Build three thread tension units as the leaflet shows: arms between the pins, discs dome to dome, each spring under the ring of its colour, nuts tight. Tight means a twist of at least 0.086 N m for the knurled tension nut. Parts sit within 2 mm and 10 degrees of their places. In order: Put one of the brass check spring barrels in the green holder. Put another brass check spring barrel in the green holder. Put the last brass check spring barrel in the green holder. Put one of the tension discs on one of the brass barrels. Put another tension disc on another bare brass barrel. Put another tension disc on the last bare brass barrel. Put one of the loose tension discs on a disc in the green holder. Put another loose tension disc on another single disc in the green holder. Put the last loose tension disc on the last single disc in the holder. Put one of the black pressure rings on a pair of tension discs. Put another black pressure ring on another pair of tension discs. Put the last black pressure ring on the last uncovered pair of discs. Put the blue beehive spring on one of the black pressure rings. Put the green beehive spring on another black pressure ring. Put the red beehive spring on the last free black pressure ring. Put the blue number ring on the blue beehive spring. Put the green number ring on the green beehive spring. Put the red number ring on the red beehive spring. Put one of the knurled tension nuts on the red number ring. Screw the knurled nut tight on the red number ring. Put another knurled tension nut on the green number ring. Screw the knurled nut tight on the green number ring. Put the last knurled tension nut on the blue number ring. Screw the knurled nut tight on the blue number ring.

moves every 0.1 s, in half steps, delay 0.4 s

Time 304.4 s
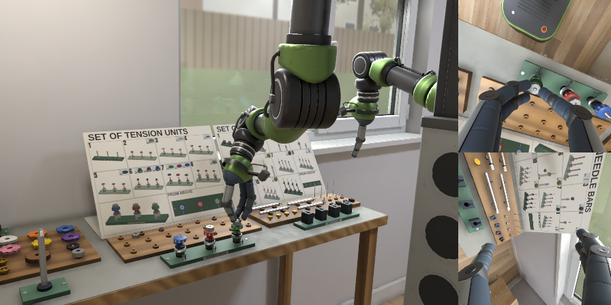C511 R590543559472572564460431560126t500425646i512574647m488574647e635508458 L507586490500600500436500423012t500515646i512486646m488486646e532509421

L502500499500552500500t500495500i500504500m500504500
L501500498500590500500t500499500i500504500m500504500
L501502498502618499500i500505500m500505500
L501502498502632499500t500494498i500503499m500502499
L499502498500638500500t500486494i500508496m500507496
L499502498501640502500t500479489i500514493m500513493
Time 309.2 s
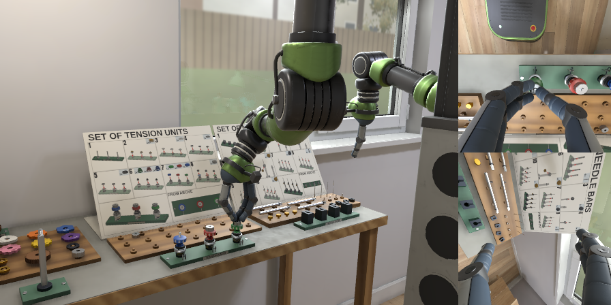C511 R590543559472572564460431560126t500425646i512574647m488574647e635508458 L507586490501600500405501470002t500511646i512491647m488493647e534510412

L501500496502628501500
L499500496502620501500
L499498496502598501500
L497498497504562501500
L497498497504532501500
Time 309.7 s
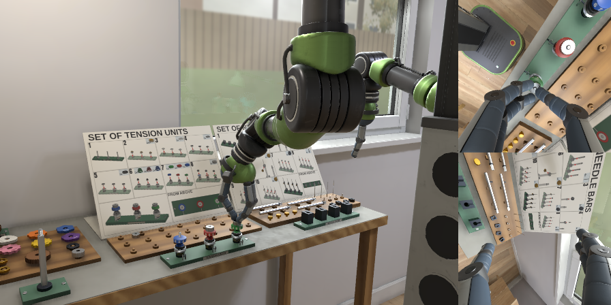C511 R590543559472572564460431560126t500425646i512574647m488574647e635508458 L508586490501600498419502559000t500510645i512490648m488495646e536508399

hold
hold
hold
hold
L499500498500500500500
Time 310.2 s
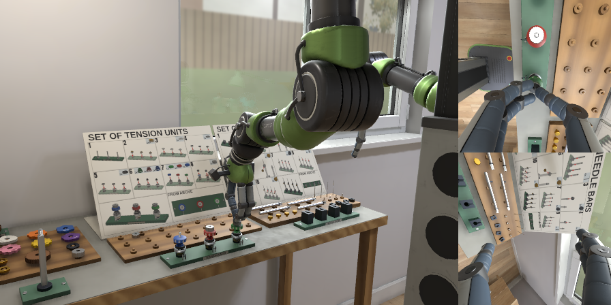C511 R590543559472572564460431560126t500425646i512574647m488574647e635508458 L508586490500600499452501588000t500509645i512490648m488495646e539507395

hold
hold
hold
hold
hold
L499500498
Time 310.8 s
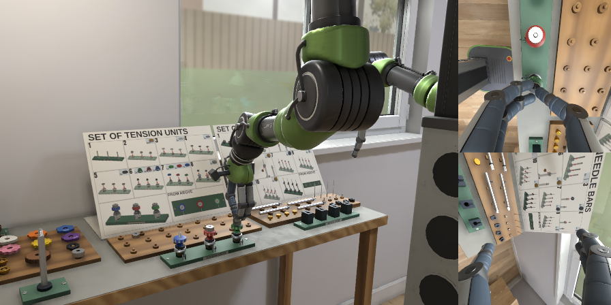C511 R590543559472572564460431560126t500425646i512574647m488574647e635508458 L508586490500600499452501588000t500509645i512490648m488495646e539507395

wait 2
L498498499t500482490i500518491m500511494
L498498499500496500500t500491495i500509495m500503497
L497500497500468500500t500502499i500499498m500494500
L497500497500436500500t500506501i500496499m500490501
L497498497502422501500t500508501i500495499m500489501
L498496499502440501500t500506501m500491502
L498498501m500497501
Li500500501
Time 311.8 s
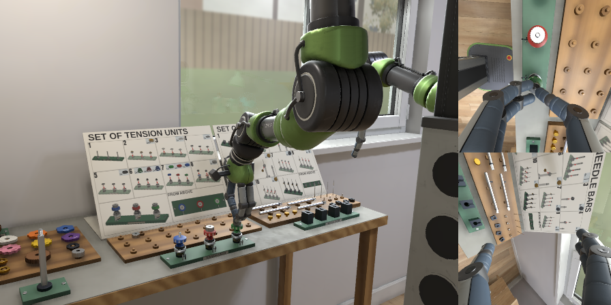C511 R590543559472572564460431560126t500425646i512574647m488574647e635508458 L508586490501600499436502577006t500512645i512488646m488490646e538507396

Lm500501500
hold
Lt500498500i500503500m500503500
Lt500496501i500506500m500505500
L501498498m500505500
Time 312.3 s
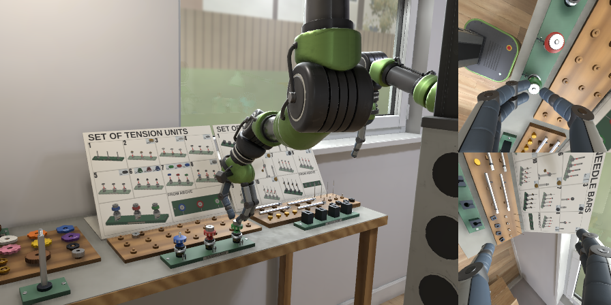C511 R590543559472572564460431560126t500425646i512574647m488574647e635508458 L507586490500600500422500562015t500516645i512485647m488484647e537508397

Lt500495500i500506500m500506500
Lt500494500i500502500m500506500
L501500498501506502500t500494500i500501499m500506500
L502500499501514502500t500494500
L499500498500518500500t500495497i500507497m500505497
L499500498500518500500t500488493i500513495m500510495
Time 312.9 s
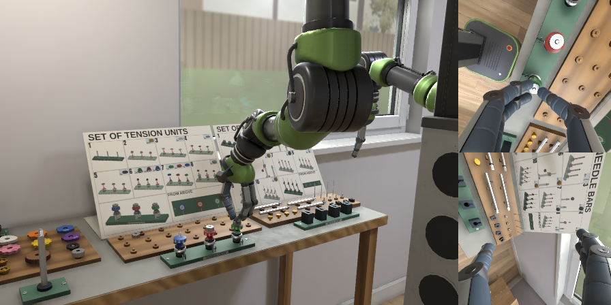C511 R590543559472572564460431560126t500425646i512574647m488574647e635508458 L507586490500600500422500563003t500511646i512490648m488491647e537508397

L499500498500514500500t500482489i500519492m500516492
Lt500480488i500520491m500517491
hold
hold
hold
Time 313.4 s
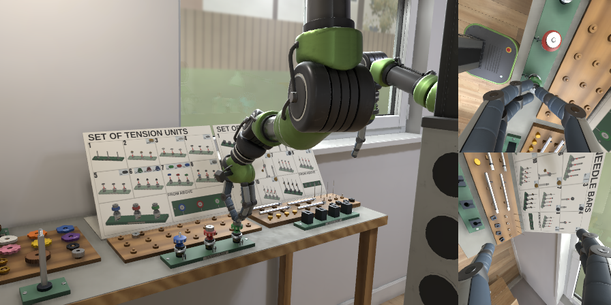C511 R590543559472572564460431560126t500425646i512574647m488574647e635508458 L507586490500600500428500569001t500509646i512490647m488492647e537508396

L499500498500512500500
L499500498500522500500
L499500498500528500500
L499500498500526500500
hold
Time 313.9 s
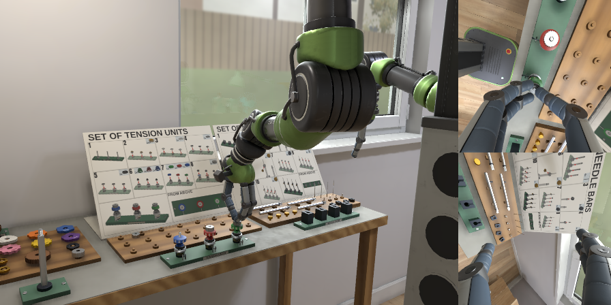C511 R590543559472572564460431560126t500425646i512574647m488574647e635508458 L507586490500600499430500572001t500509645i512490647m488493647e538507396

L499498496502510501500
hold
hold
hold
hold
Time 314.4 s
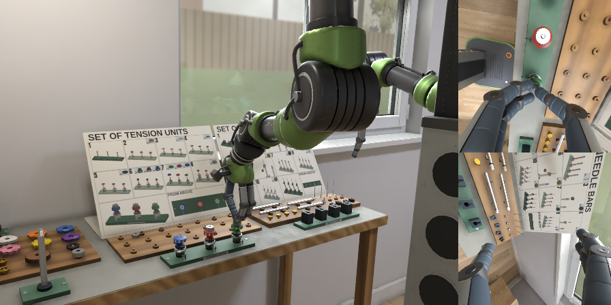C511 R590543559472572564460431560126t500425646i512574647m488574647e635508458 L508586490500600499441501581000t500509645i512489648m488493647e538507396

L499500498500500500500
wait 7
Lm500515492
Lt500487493i500514494m500509495
Lt500498498i500504497m500500498
Lt500505500i500498499m500494500
Lt500506501i500497499m500492500
L499498498t500507502i500497500m500492501
Lt500503501m500496501
Li500499500
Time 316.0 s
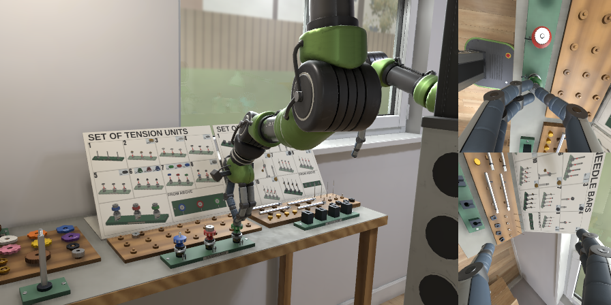C511 R590543559472572564460431560126t500425646i512574647m488574647e635508458 L508586490500600500442500581001t500509644i512489647m488493646e538507395

hold
Lm500501500
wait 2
L501498498500462500500
L501498498500422500500
L499498498500390500500
L498498501501376502500
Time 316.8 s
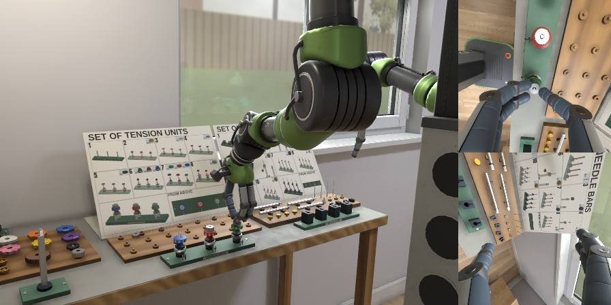C511 R590543559472572564460431560126t500425646i512574647m488574647e635508458 L507586490500600500442500581012t500515646i512486646m488486647e539507395

L496498501501370502500
L499498502501366502500
L499498502499366502500
L500498500498366501500
L500498500498368501500
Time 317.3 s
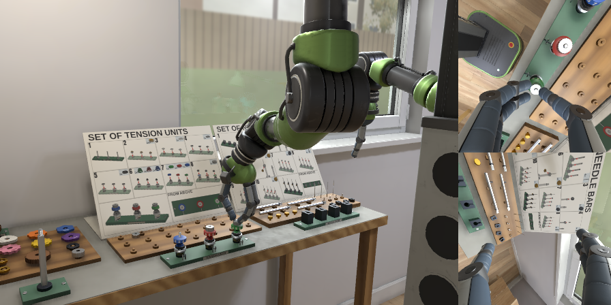C511 R590543559472572564460431560126t500425646i512574647m488574647e635508458 L508586490501600500407501537011t500515646i512486646m488487647e535509402

L501498498498372499500
L501498498498404499500
L501498498498444499500
hold
hold
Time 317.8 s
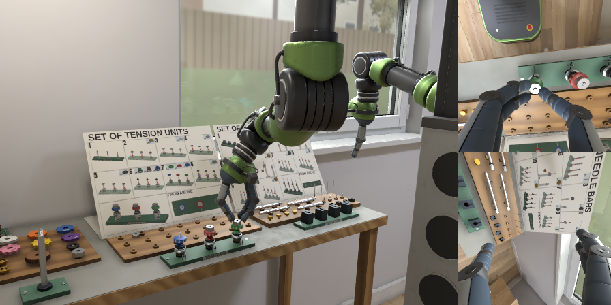C511 R590543559472572564460431560126t500425646i512574647m488574647e635508458 L507586490500600501419500441011t500515646i512486646m488487647e533510417

hold
hold
Lt500495500i500505500m500506500
L500500500500502500500
L499500498500506500500t500495500m500506500
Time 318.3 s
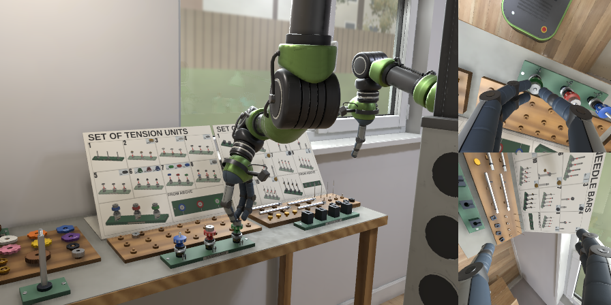C511 R590543559472572564460431560126t500425646i512574647m488574647e635508458 L507586490500600500436500423011t500515646i512486646m488487647e532509421

L499500498500516500500t500494500i500505500m500506500
L501500498500550500500t500494500i500505500
L502500499500588500500t500499500i500501500m500502500
L502502499500618500500t500491495i500506497m500507496
L501502498502632499500t500484491i500512494m500513493
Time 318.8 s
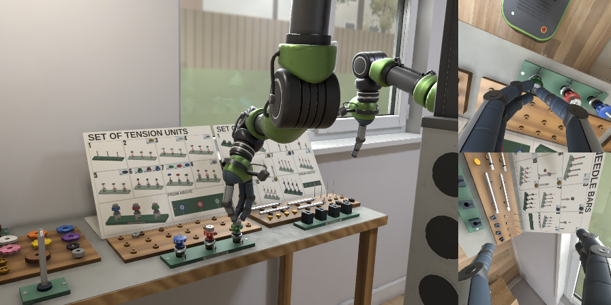C511 R590543559472572564460431560126t500425646i512574647m488574647e635508458 L507586490500600500433500426001t500510646i512491647m488493648e532509421

L501502498502638501500t500478487i500517491m500517491
L501500496502640501500
L503500495501640502500
L503498495501636502500
L501498498502608501500
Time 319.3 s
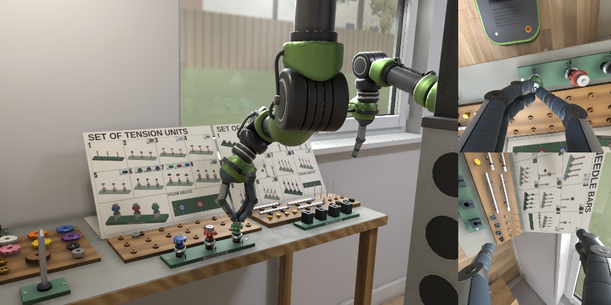C511 R590543559472572564460431560126t500425646i512574647m488574647e635508458 L507586490501600500401501487000t500510645i512490647m488496646e534509410

L502498499502576501500m500507496
L504498501504552501500
L506498500502542499500
L508498500502538499500t500481490
L507498496500536500500i500507496
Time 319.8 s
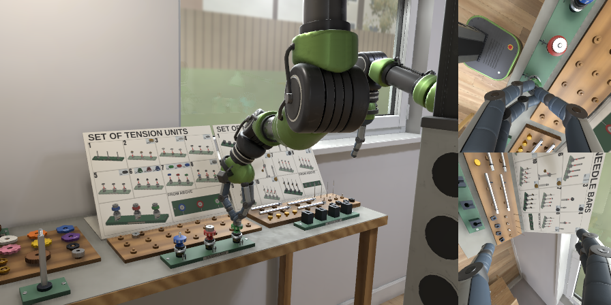C511 R590543559472572564460431560126t500425646i512574647m488574647e635508458 L506586490500600499423501564000t500508644i512492646m488502643e537508397

L501498498502536499500m500509495
L499498498502532499500
L498500499502522499500i500508496
L500498500500512500500
hold
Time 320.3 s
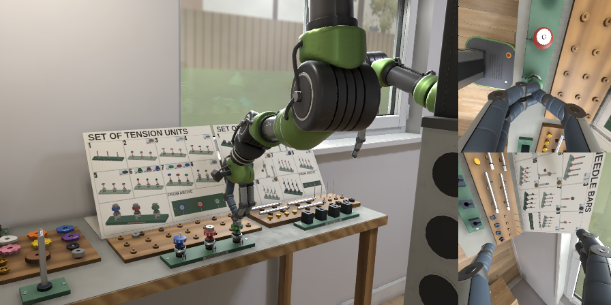C511 R590543559472572564460431560126t500425646i512574647m488574647e635508458 L508586490500600499444500583000t500504643i512499643m488500644e539507395

L502498499500502500500
hold
hold
Lt500485492
Lt500488493i500506497m500507496
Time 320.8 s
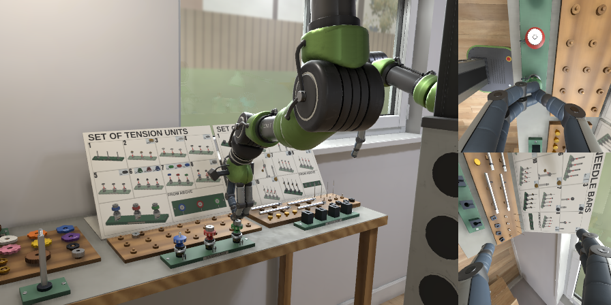C511 R590543559472572564460431560126t500425646i512574647m488574647e635508458 L507586490500600500452500588000t500504643i512499643m488500644e539507395

L499500498500494500500t500498499i500498501m500498500
L501500498500466500500t500509502i500489503m500488502
L501500498500436500500t500512503i500487503m500486503
L500498500500422500500
L499498502501440502500t500509502
hold
Lt500502500
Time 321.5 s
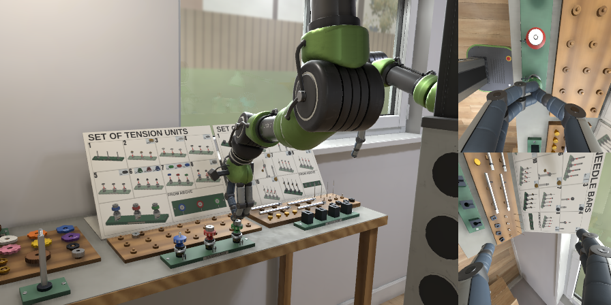C511 R590543559472572564460431560126t500425646i512574647m488574647e635508458 L507586490500600499445501583000t500507643i512494645m488495645e539507395

Lt500499500
Lt500499500
Lt500497500i500502500m500503500
Lt500495500i500505500m500505500
L501500498t500495500m500505500
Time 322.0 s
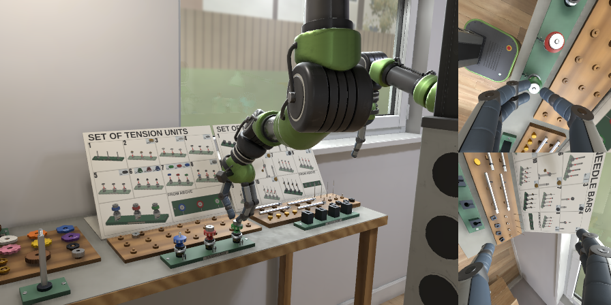C511 R590543559472572564460431560126t500425646i512574647m488574647e635508458 L507586490500600500422500562014t500517646i512485646m488485647e537508397

Lt500495500i500505500m500505500
Lt500495500i500505500m500506500
L501500498502504499500t500495500i500501500
L501500498502510499500t500498499i500502499m500502499
L499500498500512500500t500491495i500508496m500508496
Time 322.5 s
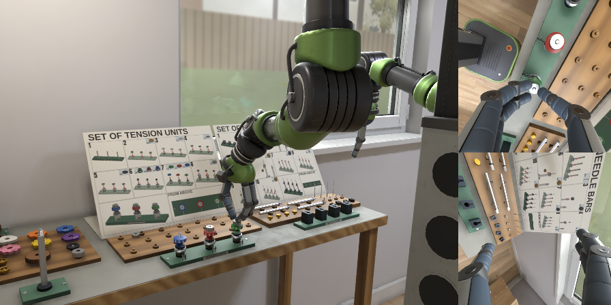C511 R590543559472572564460431560126t500425646i512574647m488574647e635508458 L507586490500600500422500562005t500512646i512489647m488490647e537508397

L499500498500512500500t500484491i500514494m500513493
Li500513494
Lt500482491i500515493m500514493
Lt500481489i500516492m500515492
Lt500480489i500517492m500516492
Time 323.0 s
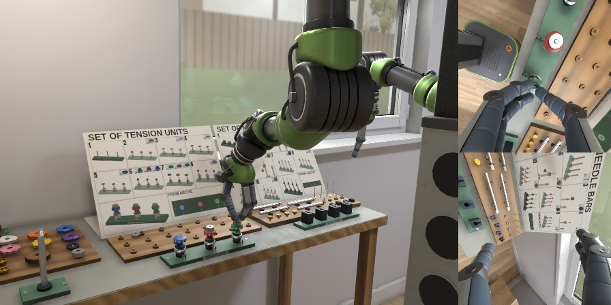C511 R590543559472572564460431560126t500425646i512574647m488574647e635508458 L507586490500600500424500565001t500509645i512490647m488492647e537508397

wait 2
L499498498500512500500
L499498498500522500500
L499500498500528500500
L499500498501526502500
L499500498501520502500
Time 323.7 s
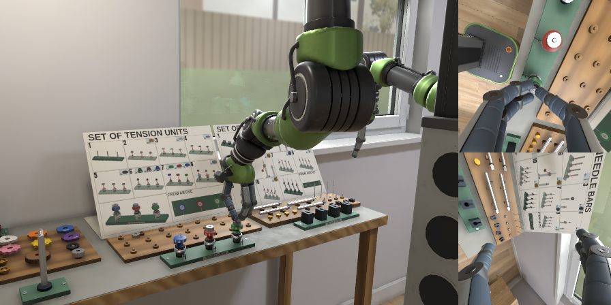C511 R590543559472572564460431560126t500425646i512574647m488574647e635508458 L507586490500600500428500569001t500509645i512490647m488492647e537508396

hold
L499498496
hold
hold
hold
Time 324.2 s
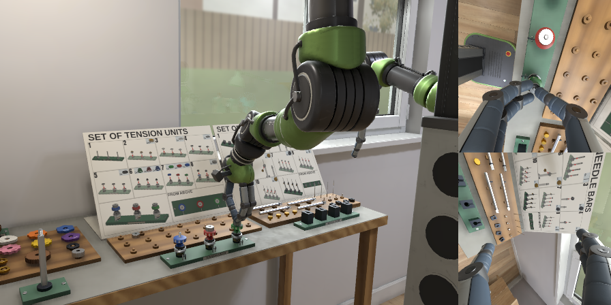C511 R590543559472572564460431560126t500425646i512574647m488574647e635508458 L507586490500600500438500578001t500509645i512489647m488493647e538507396

L499498496500510500500
L499498496500520500500
L499498496500528500500
L499498496500526500500
L499498496500520500500
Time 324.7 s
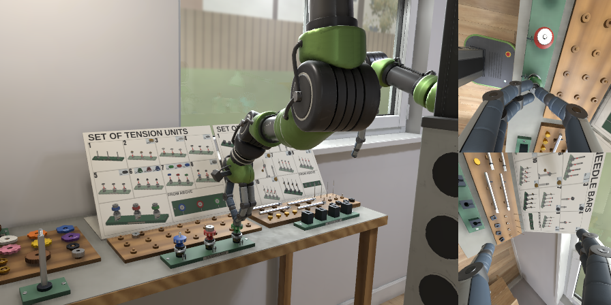C511 R590543559472572564460431560126t500425646i512574647m488574647e635508458 L507586490500600500439500579001t500509645i512489647m488493647e538507395

hold
hold
hold
hold
hold
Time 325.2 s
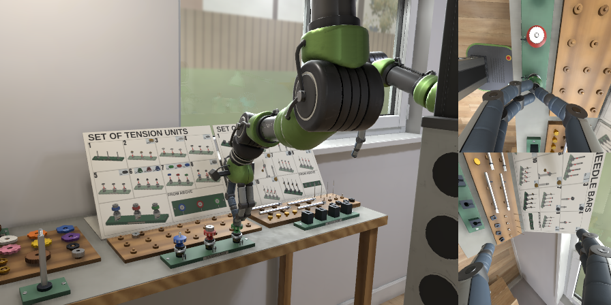C511 R590543559472572564460431560126t500425646i512574647m488574647e635508458 L508586490500600500451500587000t500509645i512489647m488494646e539507395

L499500498500500500500
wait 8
Lt500487493i500512494m500508495
Lt500498498i500504498m500499498
Lt500505500i500498499m500493500
Lt500506501i500498500m500492501
Lt500507501i500497500m500491501
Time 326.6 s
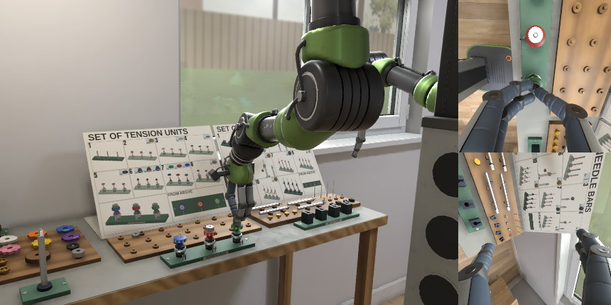C511 R590543559472572564460431560126t500425646i512574647m488574647e635508458 L508586490500600500451500587000t500509645i512489647m488494646e539507395

Lt500503501i500498500m500495501
L502498499i500499500m500499500
hold
hold
hold
L498498499500498500500t500501500i500499500m500499500
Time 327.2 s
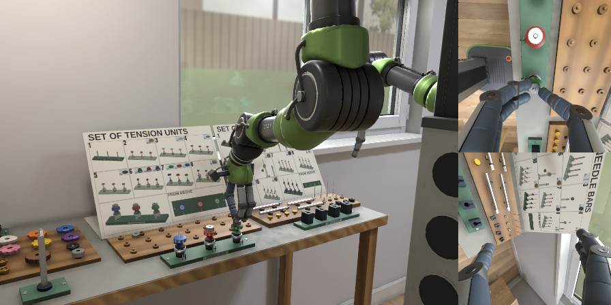C511 R590543559472572564460431560126t500425646i512574647m488574647e635508458 L508586490500600500451500587011t500515645i512486646m488486647e539507395

L485490498500494500500t500506500i500494500m500494500
L465482500501486502500
L432482501505478503500
L399488505510470505500
L376496505517470509500
L366502504520470513500
L362506505522474517500
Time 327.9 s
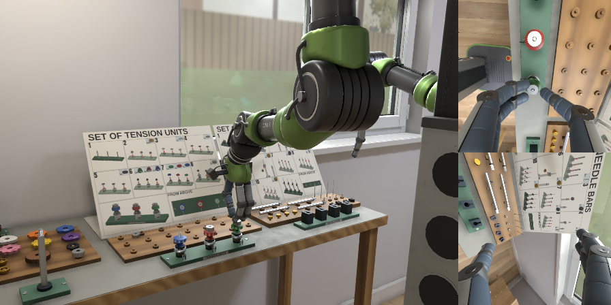C511 R590543559472572564460431560126t500425646i512574647m488574647e635508458 L504585490500600500448500585021t500519646i512482646m488482646e540507396

L362508505520474519500
L362512505515474514500
L362514505507474508500
L361520508498474499500
L363526509489472491500
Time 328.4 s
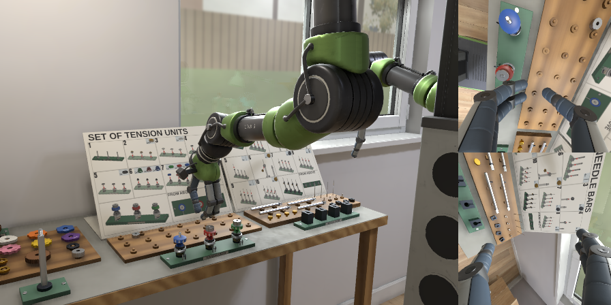C511 R590543559472572564460431560126t500425646i512574647m488574647e635508458 L480585492493599511432487572023t500521646i512480646m488480647e541509404

L380534510482474482500
L404536507479476477500
L437532504482484480500
L465526500486492487500
L487516500
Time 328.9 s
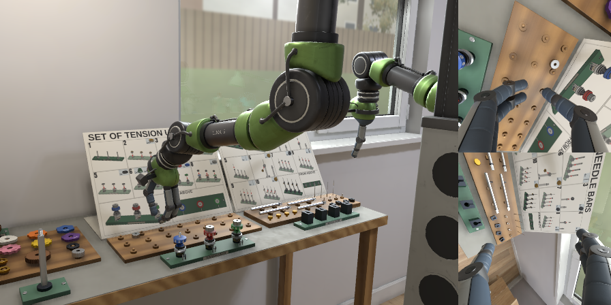C511 R590543559472572564460431560126t500425646i512574647m488574647e635508458 L452589494490599511420485559023t500521646i512480646m488480647e528509421

L498508499
hold
hold
hold
hold
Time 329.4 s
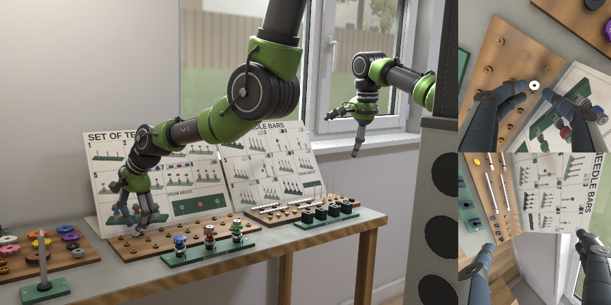C511 R590543559472572564460431560126t500425646i512574647m488574647e635508458 L442595495500600500415500552023t500521646i512480646m488480647e516507431

hold
L501500498
L500504500
L500510500
L498512501
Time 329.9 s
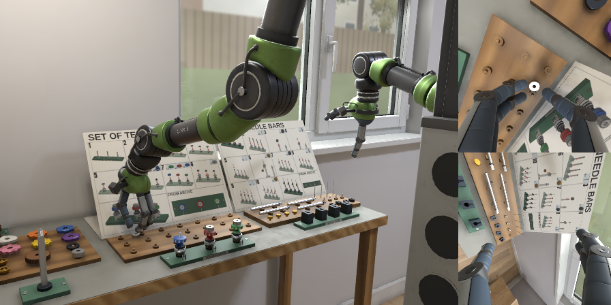C511 R590543559472572564460431560126t500425646i512574647m488574647e635508458 L442595495500600500415500552023t500521646i512480646m488480647e516507432

L500514500
L500514500
L502514499
L502514499
L502510499
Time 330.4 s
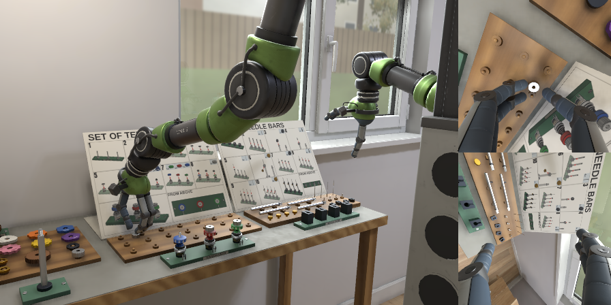C511 R590543559472572564460431560126t500425646i512574647m488574647e635508458 L441597495500600500415500553023t500521646i512480646m488480647e515506433

L501508498
hold
hold
hold
hold
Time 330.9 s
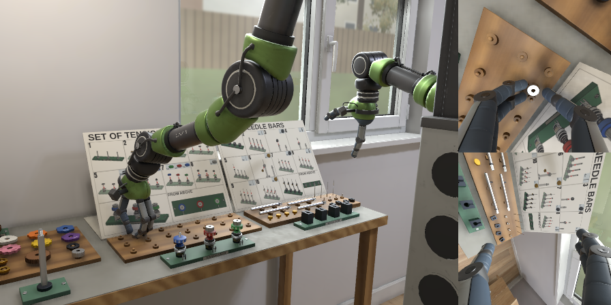C511 R590543559472572564460431560126t500425646i512574647m488574647e635508458 L441600495500600500415500553023t500521646i512480646m488480647e514506434

hold
Lt500501500
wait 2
Lt500496500i500504500m500505500
hold
Lt500495500i500504500
Lt500495500i500505500m500505500
Lt500495500m500505500
Lt500495500i500505500m500500499
L502498499t500498499i500501499m500502499
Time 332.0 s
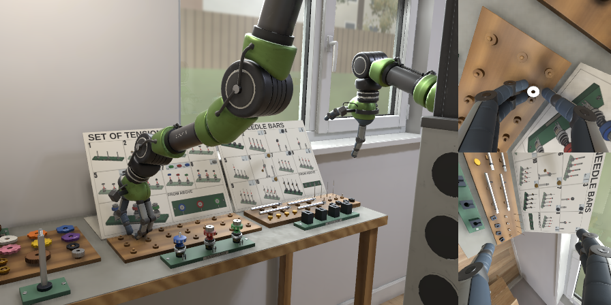C511 R590543559472572564460431560126t500425646i512574647m488574647e635508458 L441600495500600500415500553017t500518645i512484646m488484647e514506434

L502496499t500495498i500503499m500504499
L502488499t500494497i500504498m500505498
L502474499m500505499
L507460494502496499500i500505498
L516446485502490499500t500496499m500504499
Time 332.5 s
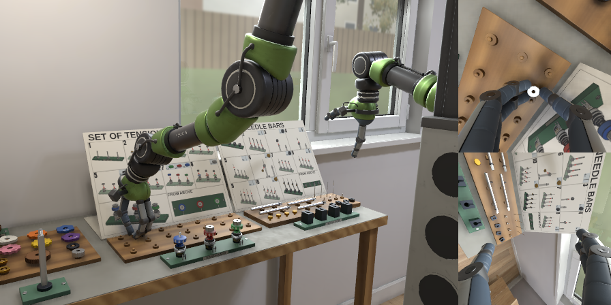C511 R590543559472572564460431560126t500425646i512574647m488574647e635508458 L441600495500600500415500553013t500516646i512486647m488485646e514506433

L535440469500482500500t500497499i500504499
L559440451500478500500
L579448435500474500500t500496499
L590458423500474500500
L595468418500474500500t500495498i500504498
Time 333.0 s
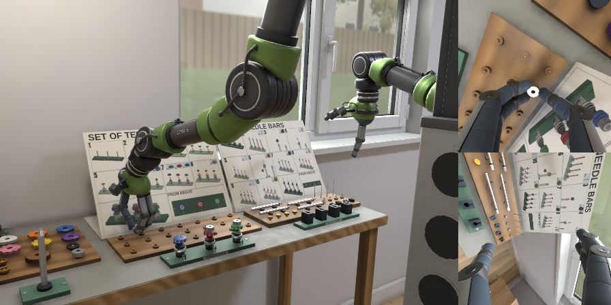C511 R590543559472572564460431560126t500425646i512574647m488574647e635508458 L443594494500600500413500550012t500515645i512486646m488486647e519508429

L598478417499474498500
L594488422499476498500
L582494430499476498500
L563498446500480500500
L545502462500486500500t500496499i500504499
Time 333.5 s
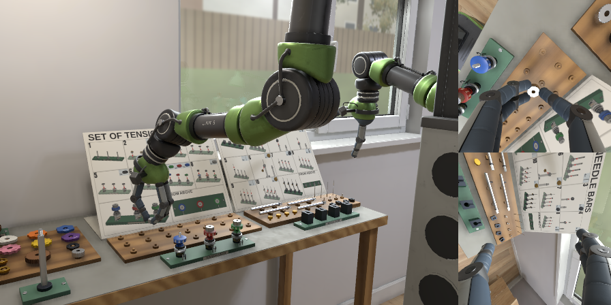C511 R590543559472572564460431560126t500425646i512574647m488574647e635508458 L458585481500600501406499535012t500515645i512486646m488486647e536510413

L528504475t500497499i500503499m500503499
L514504485498496501500
hold
hold
hold
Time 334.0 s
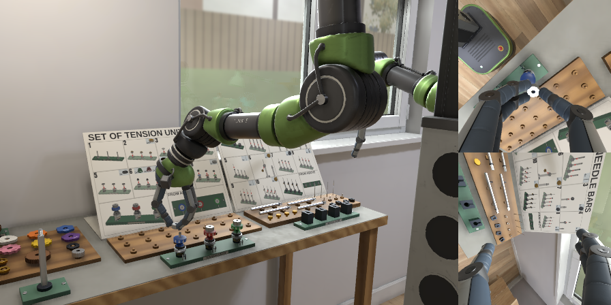C511 R590543559472572564460431560126t500425646i512574647m488574647e635508458 L473584469500600501402500521012t500515645i512486646m488486647e546508402

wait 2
L502502499
L502504499501500498500
L502508499
L502508499
L501510498500500500500
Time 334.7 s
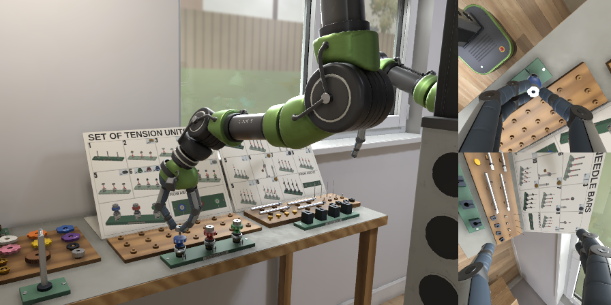C511 R590543559472572564460431560126t500425646i512574647m488574647e635508458 L473584468500600500402500520012t500515645i512486646m488486647e546508401

L501510498
L501510498
L500508500
hold
hold
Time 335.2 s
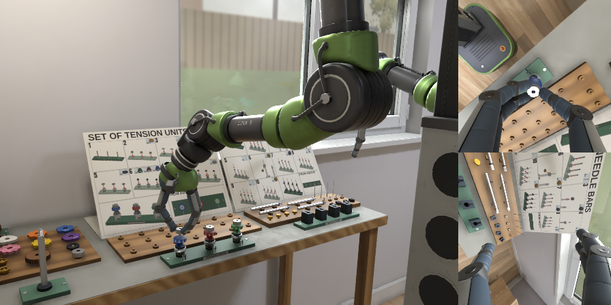C511 R590543559472572564460431560126t500425646i512574647m488574647e635508458 L473586468501600500402501520012t500515645i512486646m488486647e546508402

L502500499
Lt500496499m500503499
Lt500495499i500504499
Lt500496499i500503499
Lt500499500i500501500m500501500
Lt500501500i500499500m500499500
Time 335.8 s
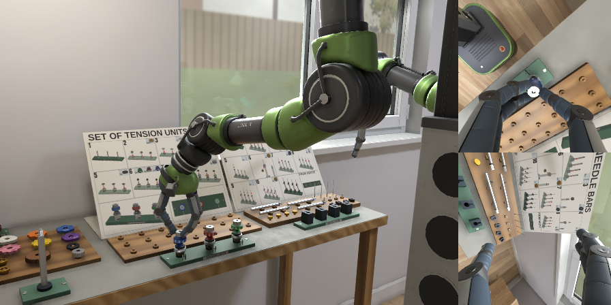C511 R590543559472572564460431560126t500425646i512574647m488574647e635508458 L473587468501600500402500520014t500517646i512486646m488486647e545508402

Lt500502500i500497500m500497500
Lt500504500i500496500m500496500
Lt500504500i500495500m500495500
Lt500512499i500488500m500487500
Lt500519500i500481500m500480500
Lt500522500i500477500m500476500
hold
Lt500509500m500490500
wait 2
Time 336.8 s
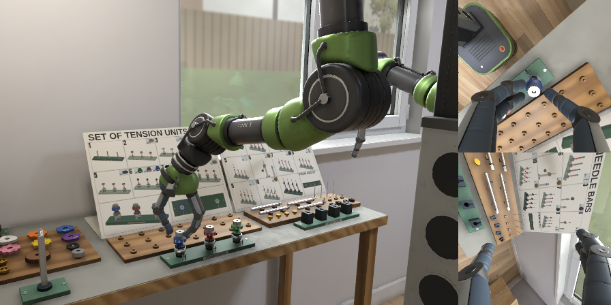C511 R590543559472572564460431560126t500425646i512574647m488574647e635508458 L474588468501600500402501520043t500531646i512471646m488471647e545508402

hold
L507500494
L535502469
L561504446
L560504455
L539502484
